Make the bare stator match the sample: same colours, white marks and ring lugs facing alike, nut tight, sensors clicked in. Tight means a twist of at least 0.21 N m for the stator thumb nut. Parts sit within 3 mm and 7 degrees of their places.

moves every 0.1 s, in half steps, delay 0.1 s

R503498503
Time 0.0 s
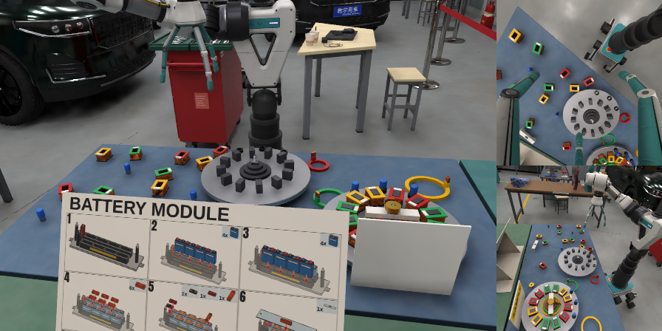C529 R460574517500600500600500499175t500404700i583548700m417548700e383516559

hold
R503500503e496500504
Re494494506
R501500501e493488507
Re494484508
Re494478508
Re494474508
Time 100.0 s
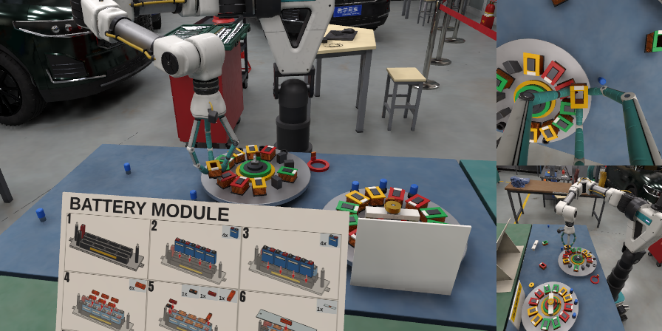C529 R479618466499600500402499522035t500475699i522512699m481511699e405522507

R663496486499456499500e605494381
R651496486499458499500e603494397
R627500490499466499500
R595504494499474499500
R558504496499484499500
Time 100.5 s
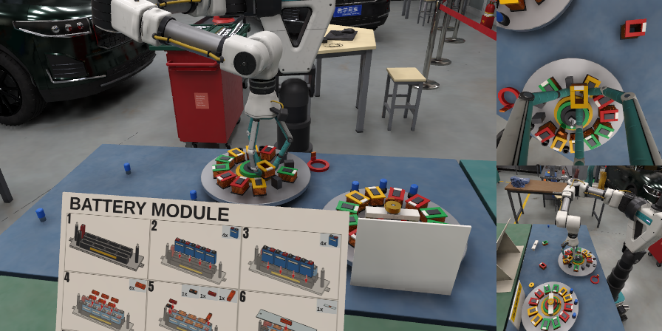C529 R508618463499600500400499494035t500475699i522512699m481511699e427521485

R528502500
hold
hold
hold
R501500501499502499500t500507498i492493497m504497499
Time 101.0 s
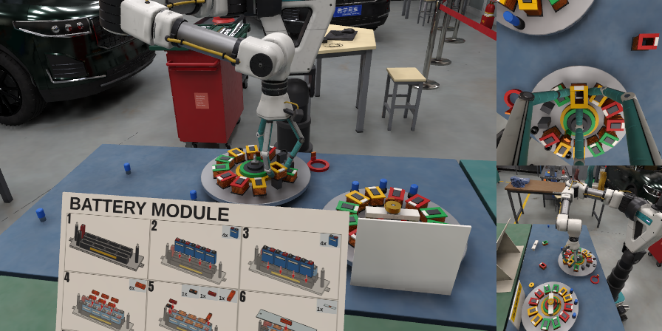C529 R512619462500600500400500491035t500475699i522512699m481511699e429522483

R501506501499506499500
R500520500
R501532501
R501540501
R503540503t500505499i494495498m503498499
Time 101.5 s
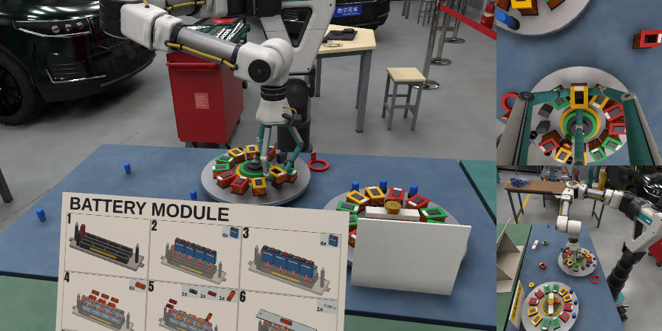C529 R512623462501600499400500493035t500475699i522512699m481511699e429524483

R501526501t500502500i498498500m501499500
R503512503497500500500t500499500i501500500m499500500
Rt500499500i501501500m499501500
Rt500498500i502501500m498501500
Rt500498500i502501500m498501500
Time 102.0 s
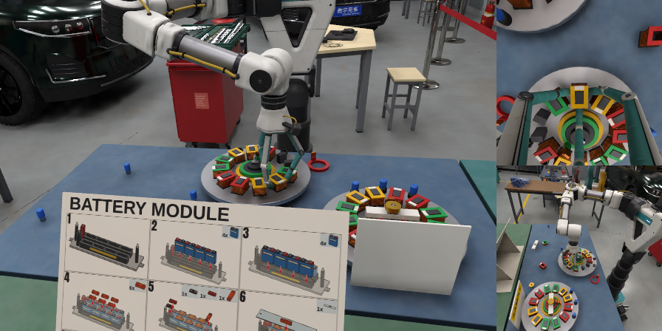C529 R512627462501600498400500493039t500473699i524513699m479512699e430527482

Rt500497500i503501500m497502500
R501496501i502501500m496503500
Rm496502500
Rt500499500i501501500m497502500
R501496501
R501484501
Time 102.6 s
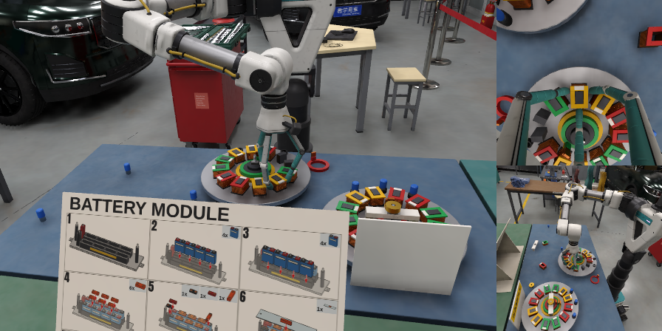C529 R512627462501600498400500493048t500470699i527515699m474515699e429527482

R500468497t500496500i503502500m497502500
R492456472500508500500
R481454440501518501500
R469470399503530500500e497488503
R459490369503538500500e507498496
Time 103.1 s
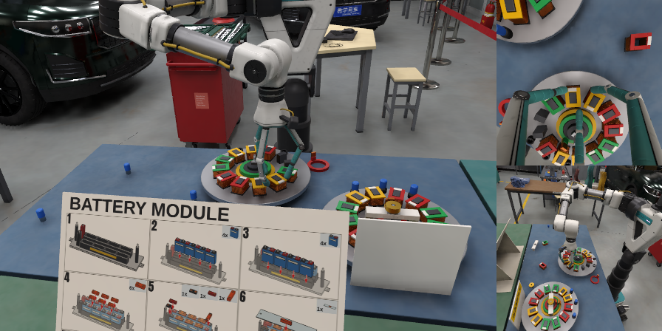C529 R509620454500600499400500502055t500466699i529517699m471517699e428523483

R452510354501542499500
R451520352500544500500
R452524359499542501500
R458522374499538501500
R467518401499528501500
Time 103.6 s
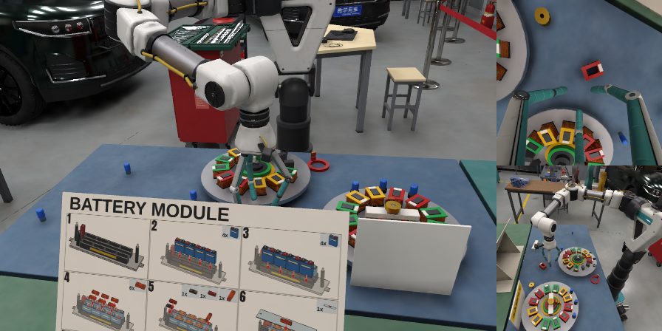C529 R498624424500600501405500531055t500466699i529517699m471517699e434527480

R480512430499520501500
R489504463497512500500
R496500484
hold
hold
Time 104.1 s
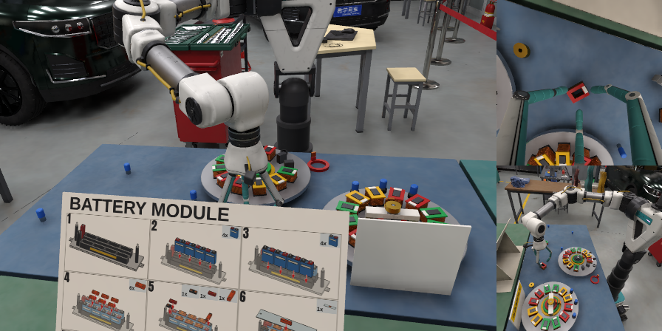C529 R495625414500600500409500540055t500466699i529517699m471517699e437529478

hold
hold
R504518501
R506536503t500502500i498499500m502499500
R506552503t500507500i493496500m507496500
R504550501499500501500t500511500i490495500m510494500
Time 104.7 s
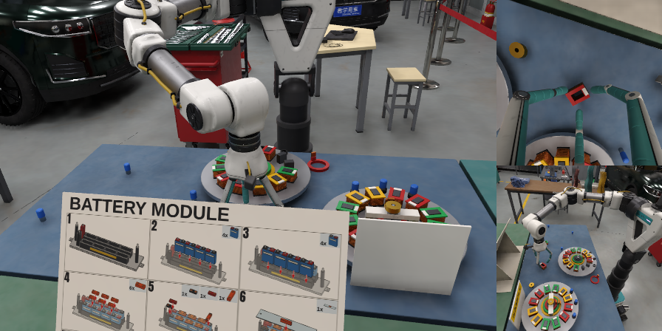C529 R495630414500600500409500540049t500469699i527515699m473516699e438532478

R503534503t500511500i490495500m510494500
Rt500501500i498499500m502499500
Rt500503499i494496498m506495498
Rt500505498i492494497m509493497
Rt500506498i492495497m508494497
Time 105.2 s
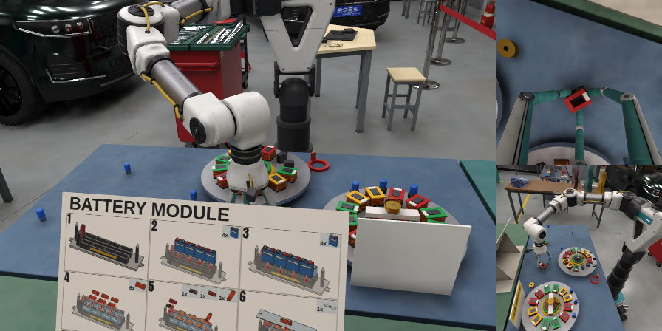C529 R495635414500600500409500540036t500475699i521512699m479513699e439534477

Rt500508498i491495497m509493497
R503494503
R503482503i491496498
R501466501m509492497
R501448501
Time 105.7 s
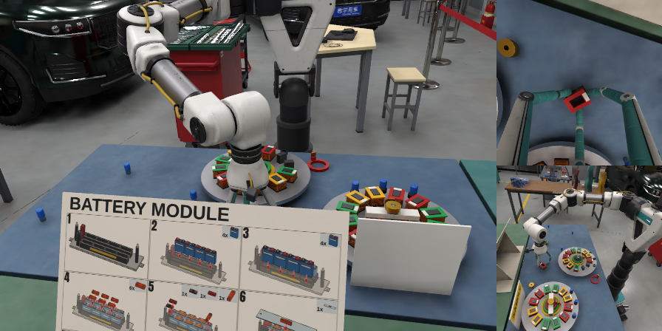C529 R495633414500600500409500540035t500475699i520512699m479512699e438533477

R505438514
R512434538e479458510
R520440572e469458517
R528452606
R535466631
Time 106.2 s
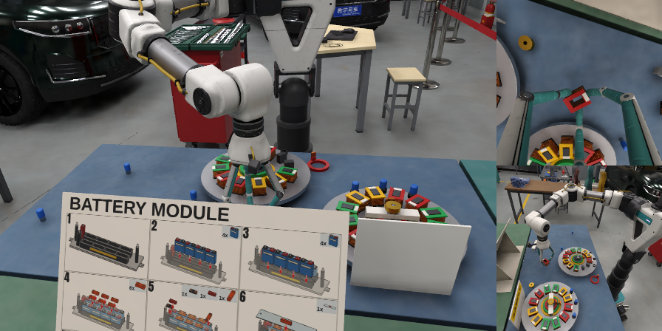C529 R497622421500600499408500540035t500475699i520512699m479512699e435527479

R537474640
R538480645
R539486646
R539490646503502500500e486490511
R539494646i493495498e494494506
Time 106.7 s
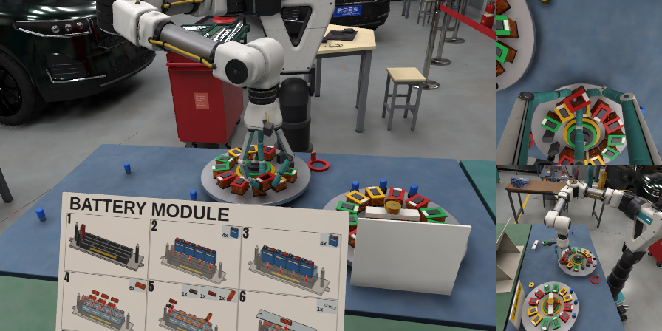C529 R506618453500600499409500541035t500475699i520512699m479512699e427522485

R539496646e500492500
R539496646
R538498639
R534498629
R530500605
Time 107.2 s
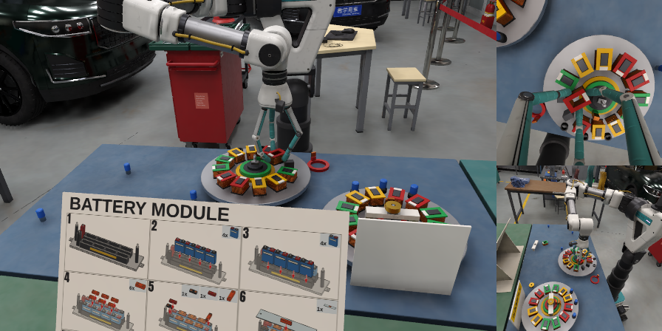C529 R513618480500600499409500541035t500475699i520511699m479512699e428521484

R520504578
R514504548m509492497
R508502526
hold
hold
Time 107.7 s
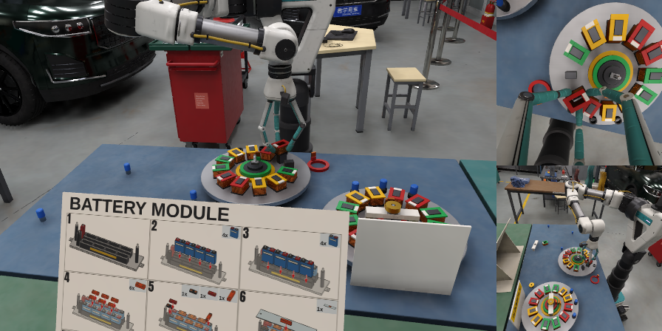C529 R517619493500600500409500541035t500475699i520511699m479512699e433523480

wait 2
R503502503499500501500
R504510504497500503500
R504522504e511506494
R504534504
R503540503
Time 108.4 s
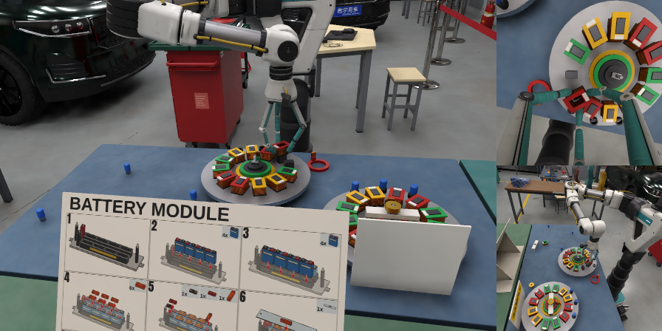C529 R517620493499600499409499541035t500475699i520511699m479512699e435523479

R501542501t500506499i495497499m507493498
R501528501t500502500i498499500m502498500
Rt500499500i501500500m499500500
Rt500499500i501501500m499501500
Rt500498500i502501500m498501500
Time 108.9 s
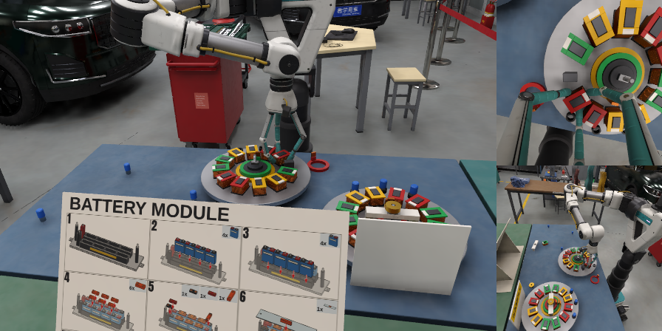C529 R517627493499600499409499541037t500474699i520512699m478512699e436527478

Rt500498500i502501500m498501500
Rt500497500i503501500m497501500
Ri504502500m497501500
Rt500499500i503502500
R503488503m499501500
R503470503
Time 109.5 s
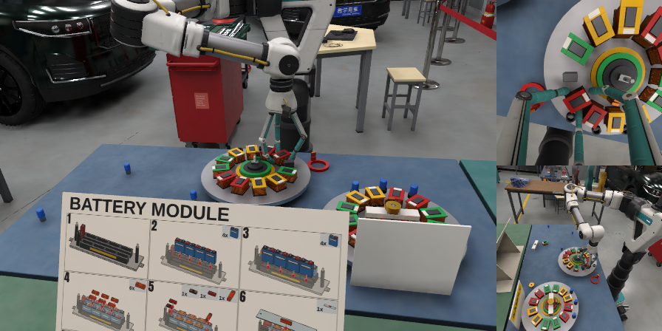C529 R517628493499600499409499541046t500470699i526514699m474514699e436527478

R516456504500514500500t500495500i505503500m495504500
R538450508500538500500t500489500i510506500m490506500
R569460514500570500500t500487500i511507500m489507500e561494468
R597480517500598500500e594512456
R610502521501610499500e608528456
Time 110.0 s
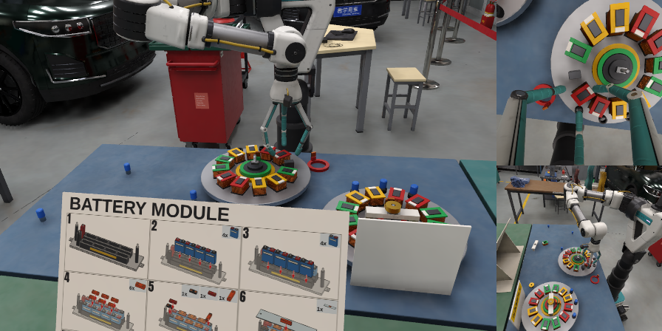C529 R524620494499600499422500563071t500458699i536521699m464521699e445525474

R611522522500610497500
R595530519500596497500
R569530516499574499500
R544520510499548499500
R523510506499524499500
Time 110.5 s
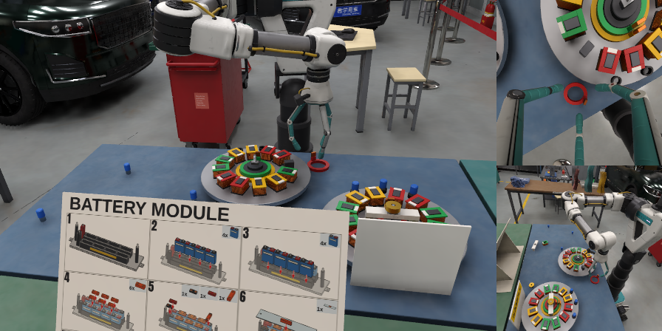C529 R544624498499600500480500598074t500456699i538522699m462522699e464534468

hold
hold
hold
R503512503
R503526503
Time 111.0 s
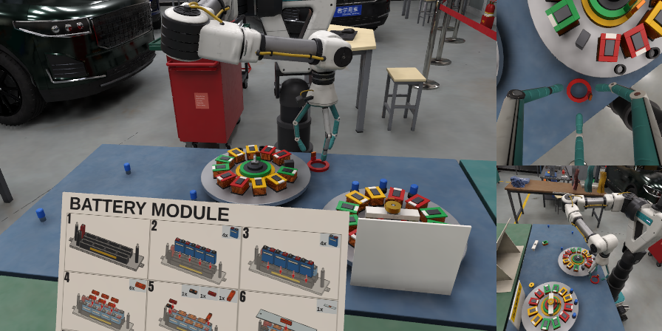C529 R545625498500600500487500599074t500456699i538522699m462522699e464535468

R503544503
R501554501
R501552501
R501542501t500502500i498498500m502499500
R503526503t500508500i493496500m507496500
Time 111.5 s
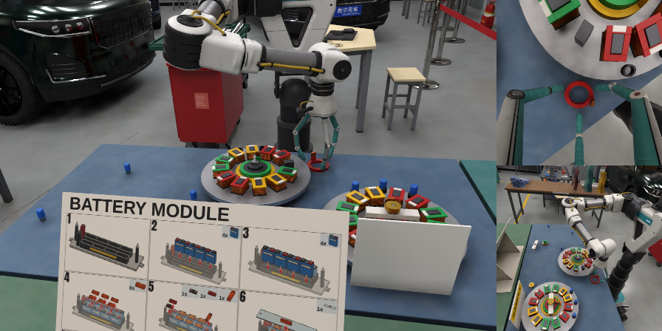C529 R545635498500600500486500599074t500456699i538522699m462522699e465541468

Rt500512500i490494500m510494500
Rt500511500i490495500m510494500
R500506500500500500500t500501500i499500500m501499500
Rt500504499i492495499m505497499
Rt500509498i485491497m511493498
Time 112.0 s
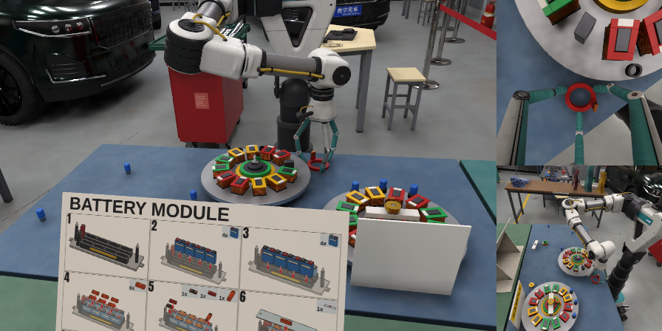C529 R546636498500600500486500599061t500465699i533520699m468519699e465542469

Rt500512497i482488496m516491497
hold
Ri484489497
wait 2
R501494501
R501482501e494482497
R501460501
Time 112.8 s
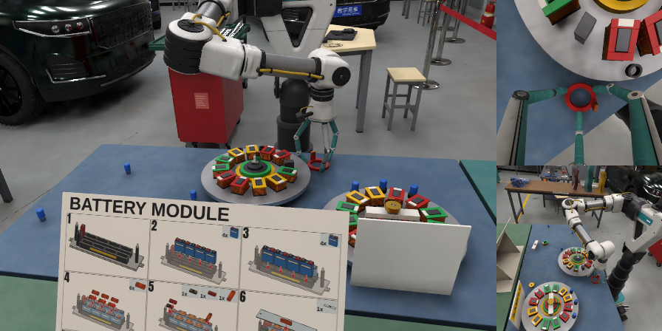C529 R546636498500600501486499599058t500466698i533519699m469518699e465541468

R497440500499502499500i483489496m514493497
R483428491500508500500
R461426480500516500500
R428434464500528500500
R400444452500538500500
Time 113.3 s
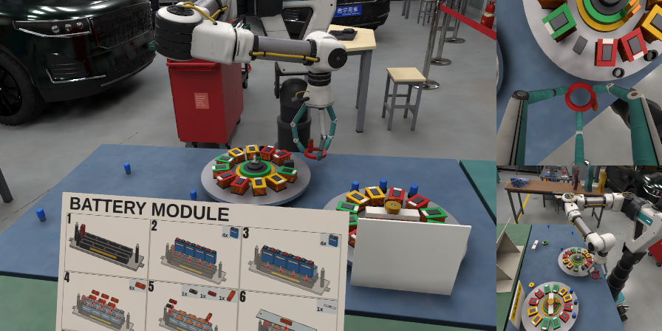C529 R540623495501600500494500600058t500466698i533519699m469518699e456532470

R379454448500544500500e352460561
R372458449501548501500
R369462452500548503500
R370468456500548503500
R383490463499542501500
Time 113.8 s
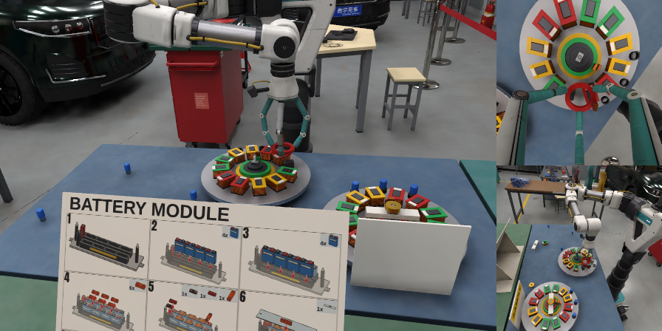C529 R513614484501600500528500596058t500466698i533518699m469518699e426526485

R403512472500536500500
R437532484501524501500
R468536493
R490528498
Ri483488496
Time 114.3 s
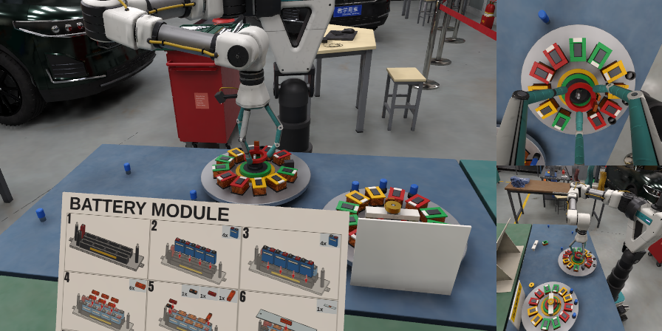C529 R499619481501600501543499590058t500466698i532518699m469518699e414528496

hold
hold
hold
R501506501493500501500e497492503
R500508500487498501500e494494506
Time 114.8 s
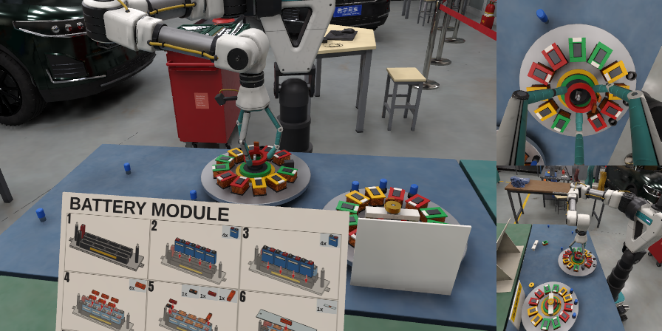C529 R499619481501600501544499590058t500466698i533518698m469518698e414528496

R500510500483498503500
R499512499483498503500
R501516501487498501500
R501518501
R503524503
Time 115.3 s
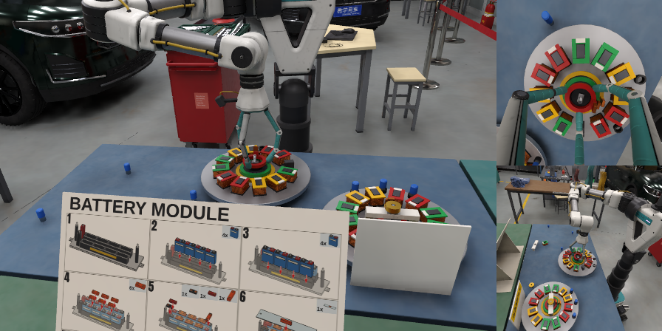C529 R499622480500600491543508590059t500466698i533518699m469518699e414529496

R501522501t500508499i487492497m511494498
R501514501t500503499i496497499m504498499
Rt500499500i501500501m500501500
Rt500499500i502501502m499501500
Rt500499500i502502502m499501500
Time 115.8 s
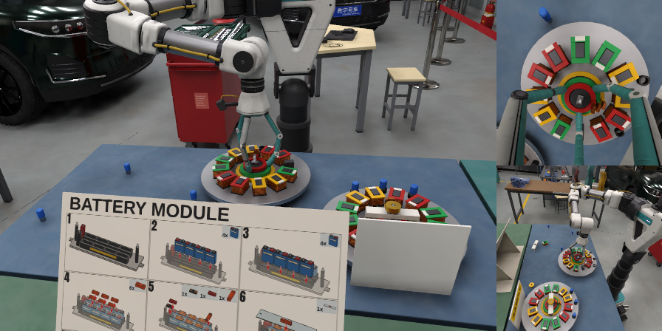C529 R499624480499600492542508590061t500464698i533517697m468518699e414530495

Rm499501500
Ri503502502
hold
Ri504503503m499501501
R501504501
R501496501i505504504m499502501
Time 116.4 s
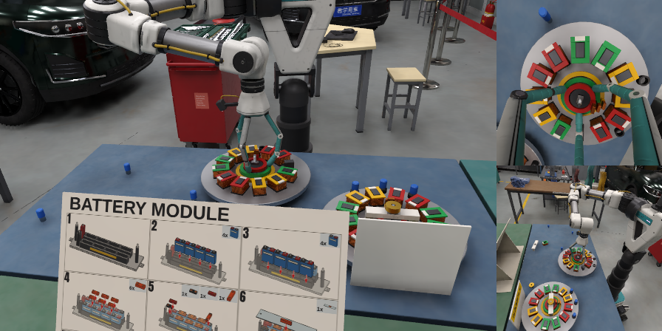C529 R499624480499600492542508590062t500463699i533517697m466519699e414530495

R493476496497492500500t500499501i501503503m500500501
R480444486499476501500t500505500i494498500m508495499
R459432467500450503500t500511499i485492497m515491497
R438446448503420506500t500515497i481489495m519489495e446464562
R420476433503398509500t500497501i502502501m497502501e448480564
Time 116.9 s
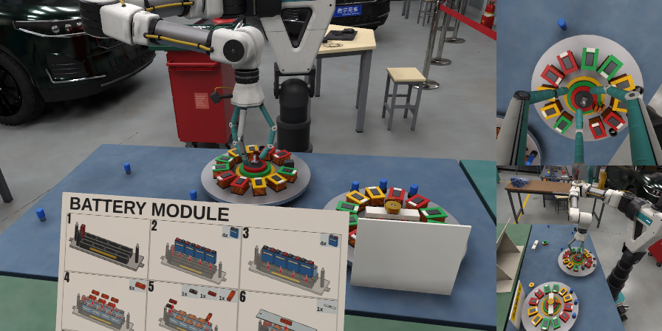C529 R493615475500600492519508598036t500474697i521512697m480512697e409525501

R408500423503384509500e453488563
R405512420503378509500
R402516417503376509500
R403518418503374509500i501500500
R403520418501374507500
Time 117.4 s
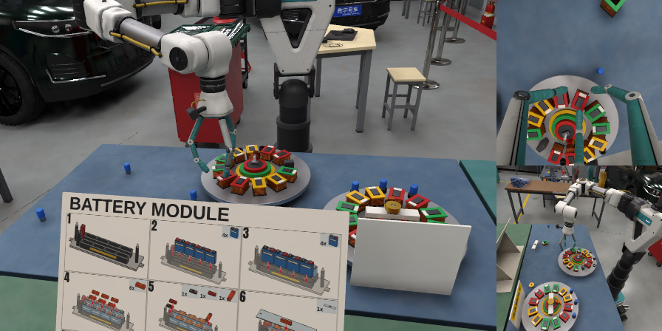C529 R473617458500600495438504578055t500466699i529517699m471517699e402524511

R403520418503374506500e488508520
R402520417503374506500e496504507
R401520415501372504500e500502500
R398522415501370504500
R399518414501370504500
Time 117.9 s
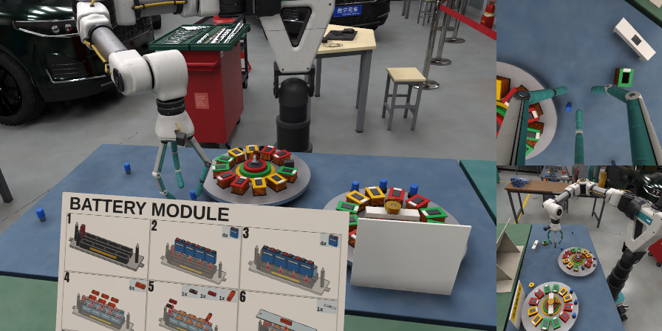C529 R451622440501600498400501498055t500466699i529517699m471517699e401525512

R405518420501376504500
R415516427500386503500
R431514444501410501500
R451508461499436501500
R473502478499462501500
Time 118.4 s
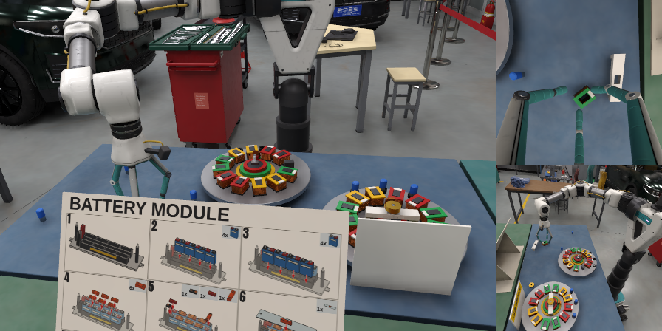C529 R434626426501600500428501430055t500466699i529517699m471517699e405528508

hold
hold
hold
hold
R501516504501502501500
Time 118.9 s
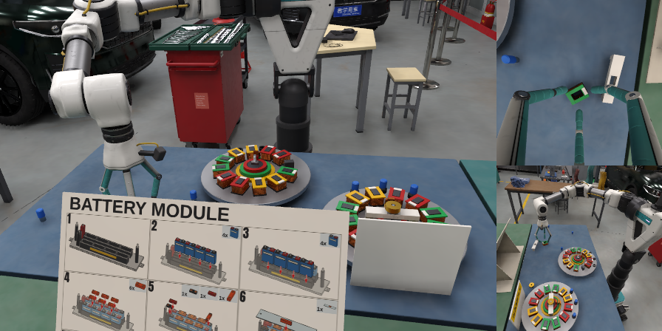C529 R432626425500600499434500425055t500466699i529517699m471517699e405529507

R501534504t500503500i498499500m502499500
R501546504t500508500i493496500m507496500
R501544501t500512500i490494500m510494500
R500530503t500512500i490494500m510494500
Rt500502499i497498499m502499499
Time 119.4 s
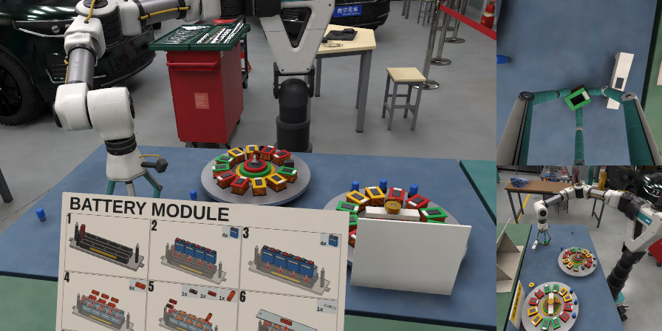C529 R432634425500600500433500425037t500476700i521512700m478513700e406532506

Rt500505498i494497498m506495498
Rt500506497i492496497m508493497
Rt500508498i491495497m510492497
Ri492495498
R501494504i492496498
R501484504m509492497
R503466503
